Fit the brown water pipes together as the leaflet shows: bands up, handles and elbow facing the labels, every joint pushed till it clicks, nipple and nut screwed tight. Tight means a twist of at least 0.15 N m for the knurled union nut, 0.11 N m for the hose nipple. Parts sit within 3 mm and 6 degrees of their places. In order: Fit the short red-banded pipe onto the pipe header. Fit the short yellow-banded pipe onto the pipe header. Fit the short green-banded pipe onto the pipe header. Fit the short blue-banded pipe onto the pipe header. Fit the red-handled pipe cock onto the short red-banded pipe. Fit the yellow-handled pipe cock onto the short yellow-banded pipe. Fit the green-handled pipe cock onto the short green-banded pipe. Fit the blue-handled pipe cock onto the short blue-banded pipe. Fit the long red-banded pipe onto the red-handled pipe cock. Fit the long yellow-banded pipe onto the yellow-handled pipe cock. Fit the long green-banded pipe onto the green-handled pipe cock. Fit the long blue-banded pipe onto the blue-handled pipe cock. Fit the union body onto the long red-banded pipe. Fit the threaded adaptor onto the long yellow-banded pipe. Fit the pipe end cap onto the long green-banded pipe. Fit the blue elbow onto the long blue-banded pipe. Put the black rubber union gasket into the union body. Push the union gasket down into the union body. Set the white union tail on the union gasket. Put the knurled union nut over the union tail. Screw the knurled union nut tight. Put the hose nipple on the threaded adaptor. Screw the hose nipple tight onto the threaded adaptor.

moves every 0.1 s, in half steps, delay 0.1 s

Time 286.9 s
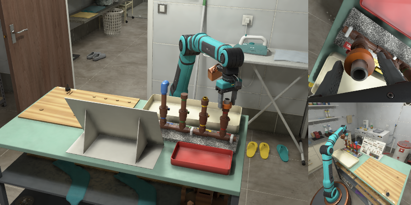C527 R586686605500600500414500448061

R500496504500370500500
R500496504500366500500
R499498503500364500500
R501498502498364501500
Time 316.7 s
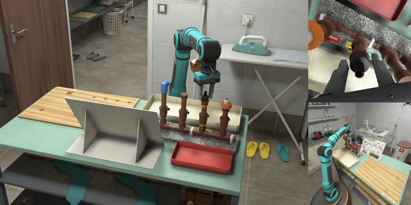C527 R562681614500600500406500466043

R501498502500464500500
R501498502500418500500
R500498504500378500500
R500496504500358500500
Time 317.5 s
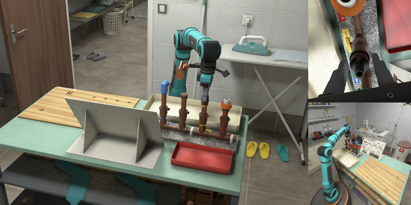C527 R562681614500600500493500400043

R500498504500350500500
R500496504500350500500
R500496504499350498500
R499496503499352498500
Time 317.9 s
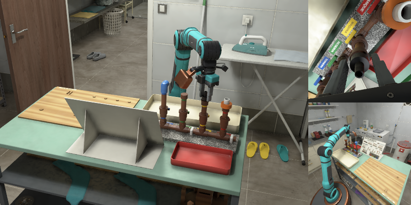C527 R562681614500600501569501428043

R499498503499352498500
R499498503500352500500
R501498502498352501500
R502496504499350498500
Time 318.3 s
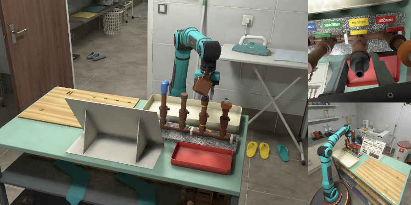C527 R562681614500600501600500501043

R500496504499350498500
R500496504499350498500
R499496503500352500500
R499496503500352500500
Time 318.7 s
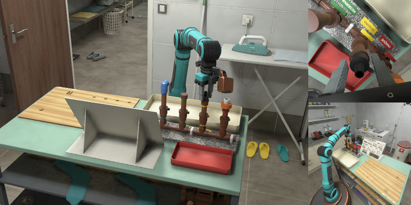C527 R562681614500600500566500575043

R499498503500352500500
R499498503500352500500
R499496503500350500500
R502496504500350500500
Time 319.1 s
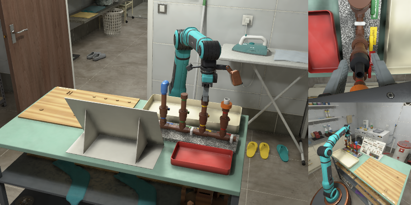C527 R562681614500600499490501600043

R502496504502350499500
R502498504502352499500
R499498503501352502500
R499498503501354502500
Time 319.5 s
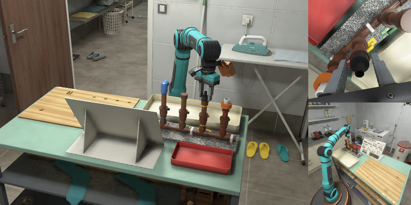C527 R562681614500600500420500560043

R499496503501388502500
R502496504500434500500
R501498502500474500500
R499498503500494500460
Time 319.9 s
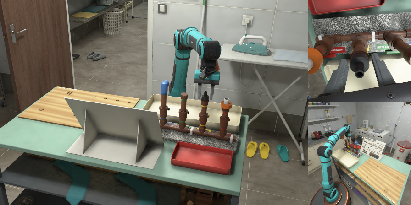C527 R562681614500600500401500515043

R499496503500498500460
R499496503500500500468
hold
R500496504500504500500
R500496504500538500500
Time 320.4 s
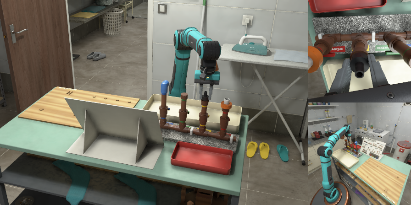C527 R562681614500600500401500515030

R500496504500582500500
R500496504500622500500
R501496502500640500500
R499496503500646500500
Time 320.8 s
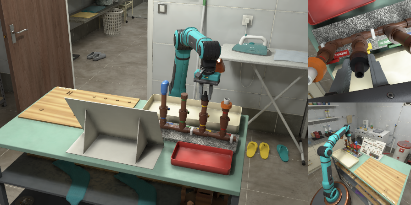C527 R562681614500600500417500555030

R499496503500648500500
R500496504500648500500
R500496504500650500500
R500496504500650500500
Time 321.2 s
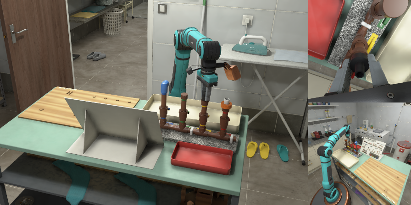C527 R562681614500600500483500599030

R500496504500650500500
R500496504500648500500
R502496504500648500500
R502496504500648500500
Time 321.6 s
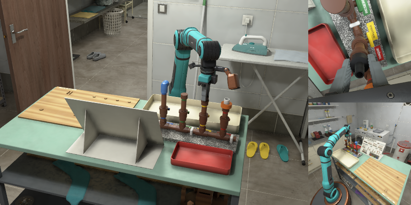C527 R562681614500600500562500579030

R502496504500650500500
R502496504500650500500
R500496504500650500500
R501496502500648500500
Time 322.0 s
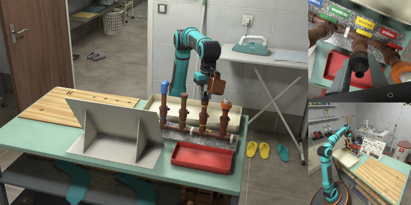C527 R562681614500600500600500508030

R501496502500648500500
R501496502500648500500
R502496504498650501500
R500496504498650501500
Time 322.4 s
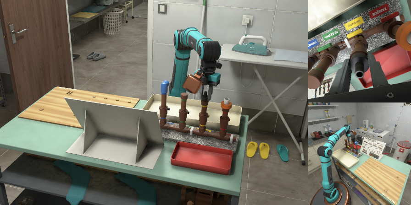C527 R562681614500600500574500432030

R499496503498650501500
R499496503500648500500
R501496502500648500500
R501496502500648500500
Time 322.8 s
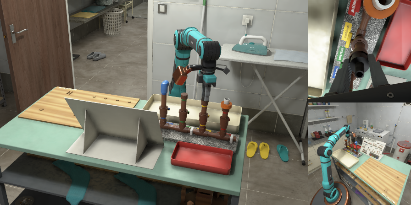C527 R562681614500600500500500400030

R501496502500650500500
R499496503500650500500
R499496503500646500500
R499496503500612500500
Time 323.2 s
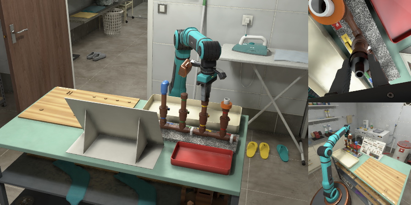C527 R562681614500600500426500433030

R499496503500566500500
hold
hold
hold
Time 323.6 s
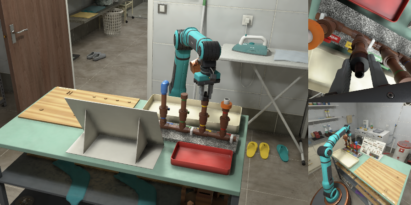C527 R562681614500600500406500466030

hold
R500496504498500501513
hold
hold
hold
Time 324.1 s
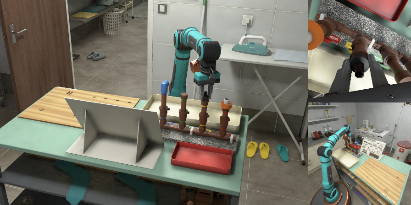C527 R562681614500600500406500466030

hold
hold
R501498502500486500500
R501498502500450500500
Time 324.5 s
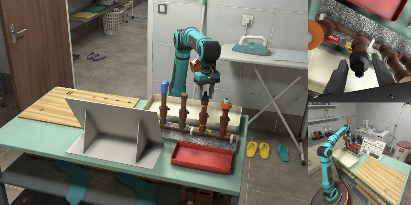C527 R562681614500600500406500465043

R501498502500414500500
R499496503500388500500
R500496504500378500500
R500496504500376500500
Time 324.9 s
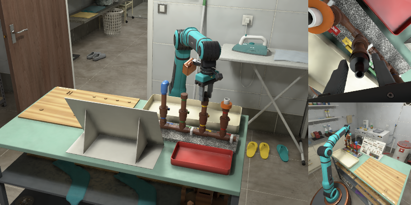C527 R562681614500600500437500423043

R500498504500376500500
R501498502498376501500
R501498502498374501500
R501496502498374501500
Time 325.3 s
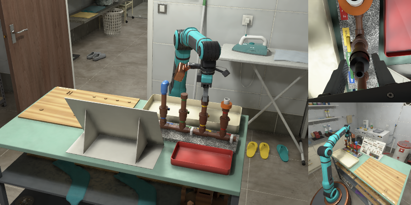C527 R562681614500600500501500400043

R500496504498374501500
R500496504500376500500
R500496504500390500500
R499496503500424500500
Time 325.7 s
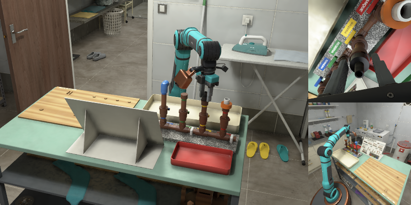C527 R562681614500600501564501423043

hold
R499498503
R500498504497498499460
R502498504499500498460
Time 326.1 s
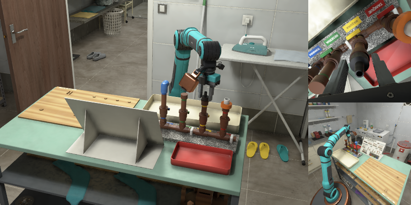C527 R562681614500600500576500435039

R502496504500502500461
hold
R499496503500516500500
R499496503500552500500
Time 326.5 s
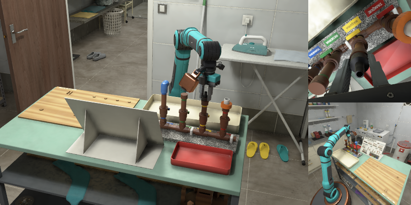C527 R562681614500600500575500434031

R499496503500590500500
R500496504500618500500
R500496504500628500500
R500496504500630500500
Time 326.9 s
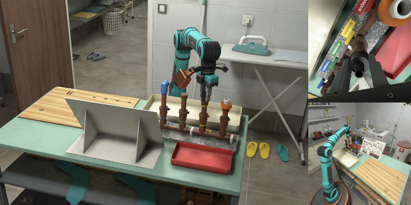C527 R562681614500600500529500404031

R501496502500630500500
R501496502500632500500
R501496502500626500500
R499496503500610500500
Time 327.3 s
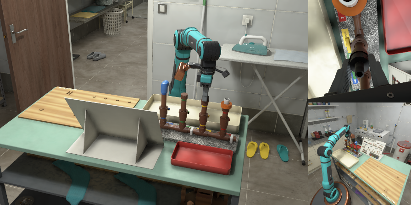C527 R562681614500600500459500409031

R499496503500592500500
R499496503500582500500
R501496502500568500500
R502496504500548500500
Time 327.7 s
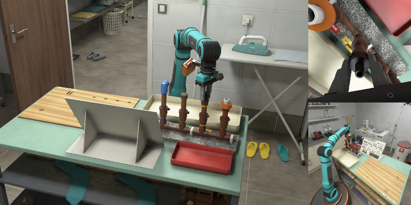C527 R562681614500600500421500438031

hold
hold
hold
hold
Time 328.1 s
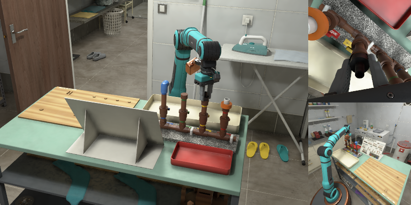C527 R562681614500600500415500447031

R499496503500502500516
hold
hold
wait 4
R500486504
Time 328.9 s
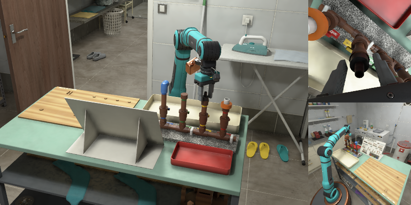C527 R562681614500600500415500447047

R500470504
R500442504
R501418506
R498408530500498500500
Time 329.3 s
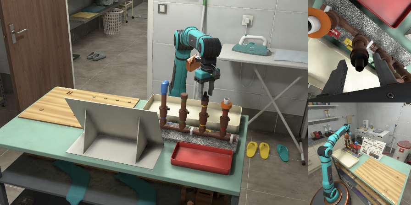C527 R562674614500600500415500447047

R495410559500496500500
R490428593500494500500
R488446615
R488464619500496500500
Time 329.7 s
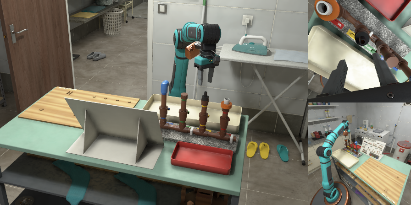C527 R561662625500600500416500445047

R488474615500496500500
R491480595500496500500
R492486572
R496490545
